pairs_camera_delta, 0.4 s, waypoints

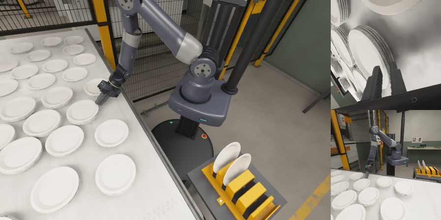R -361 -41 849, -66 73 18, 48 23 84, 16. Camera 1438, 8 -65 -75

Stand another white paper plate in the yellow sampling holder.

position x=-10 y=+3 z=-6 rotation rx=+0.1 ry=+0.1 rz=+0.1
